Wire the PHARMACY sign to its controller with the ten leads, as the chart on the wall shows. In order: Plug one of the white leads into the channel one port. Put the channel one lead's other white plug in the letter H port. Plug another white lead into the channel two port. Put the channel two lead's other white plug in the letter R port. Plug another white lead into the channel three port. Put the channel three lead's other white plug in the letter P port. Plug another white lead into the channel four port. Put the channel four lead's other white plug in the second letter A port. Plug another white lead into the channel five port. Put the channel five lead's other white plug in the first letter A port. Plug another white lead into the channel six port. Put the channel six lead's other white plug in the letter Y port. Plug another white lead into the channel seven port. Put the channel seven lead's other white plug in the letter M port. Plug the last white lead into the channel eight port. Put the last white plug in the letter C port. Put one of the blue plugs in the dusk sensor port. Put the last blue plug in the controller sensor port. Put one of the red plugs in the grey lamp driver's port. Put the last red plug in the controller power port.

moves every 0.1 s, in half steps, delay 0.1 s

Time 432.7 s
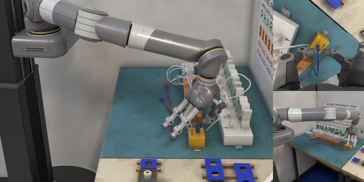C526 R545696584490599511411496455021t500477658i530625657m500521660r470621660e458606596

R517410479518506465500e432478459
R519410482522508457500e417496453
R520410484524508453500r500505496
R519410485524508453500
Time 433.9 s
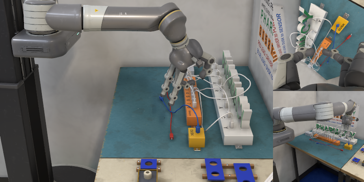C526 R545661602536590526415543471021t500477658i530625657m500521660r470625656e421593581

R463524595486502521500
R463522595487504523500e539442527
R465522594489504521500
R465526591489504521500
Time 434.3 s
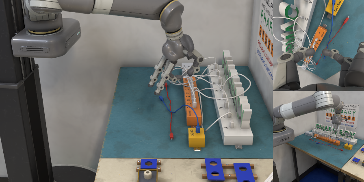C526 R537666620524596517409528470021t500477658i530625657m500521660r470625656e427579586

R465530591488504520500
R465534591489502519500e562468540
R467540587491502517500e563484537
R466548583491502515500e564492539
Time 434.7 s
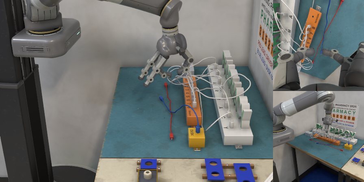C526 R528674643508599507405510471021t500477658i530625657m500521660r470625656e440569594

R468554582493502513500
R469556580494502512500
R471560576495502509500
R474562567495500509500e561526536
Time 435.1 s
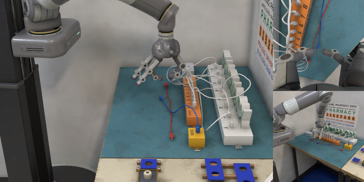C526 R521686661499600501404499473021t500477658i530625657m500521660r470625656e454568603

R480566546497500505500e550542522
R490570523
R495564509501500502500
R500550503
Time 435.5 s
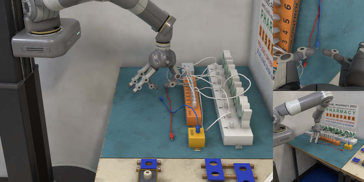C526 R517701669495600498404495473021t500477658i530625657m500521660r470625656e466576609

R501526502
R499508498
hold
hold
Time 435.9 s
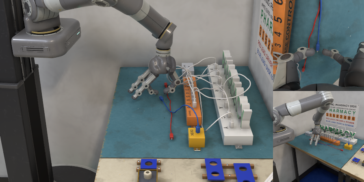C526 R517707670495600499404495473021t500477658i530625657m500521660r470625656e468580610

hold
R501514502501502494500
R501530502501504492500e498518491
R500534500501502494500e501524492
R499528498e503522495
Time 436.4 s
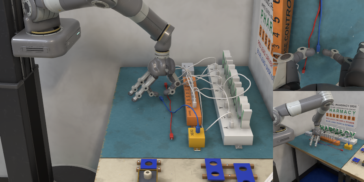C526 R518709670497600499403497474021t500477658i530625657m500521660r470625656e468582609

R500516500
Rt500499500
hold
hold
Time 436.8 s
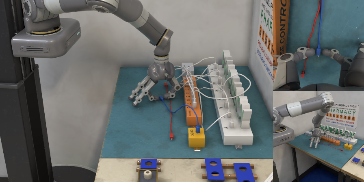C526 R518714670499600499403499475021t500477657i530625657m500521660r470625656e469585608

Rt500504500m500495500
hold
Rm500495500
Rt500504500m500495500
R497502500m500495500
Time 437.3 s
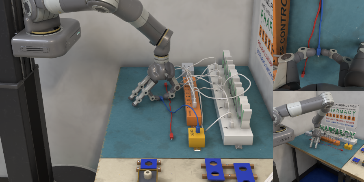C526 R518714670500600499403499475015t500479657i530625657m500517660r470625656e469585608

Rt500504500m500495500
Rt500501500i500499501m500498499r500499501
Rt500503498i500495504m500495497r500494505
Rt500504498i500493506m500493497r500493506
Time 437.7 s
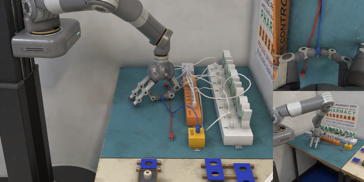C526 R518713670500600499403499475010t500481658i530624657m500514660r470625657e469585608

Ri500493506r500493506
R499494498i500492506m500494497r500492506
R500480500i500492506r500492506
R503458495i500492506m500494497r500492506
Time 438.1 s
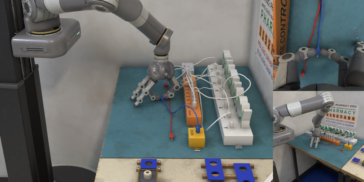C526 R517713670499600499403499475009t500481657i530617663m500513660r470617663e468585608

R506436485500502500500i500492505r500492505e474456493
R509424475500504500500i500492505r500492505e466454489
R515418470501506502500i500493504r500492505e464452490
R516416469501506502500i500492504r500492505e464452493
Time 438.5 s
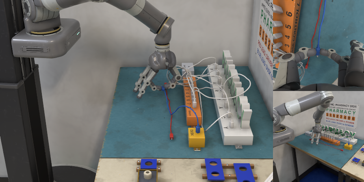C526 R519700667500600499403500476009t500481658i530607670m500513660r470607670e463576607

R517416466500508500500e463452496
R520428454500512503500i500494503e466462496
R529446436500518503500i500495502r500499500e472478494
R539468421500524503500e479492489
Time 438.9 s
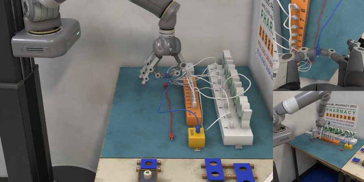C526 R523681657499600500401499485009t500481658i530598675m500513660r470599675e455566606

R542484411501530502500e489504489
R543494410501532502500r500497501e496512488
R544496407500532503500e501516492
R544496407500530503500e505518493
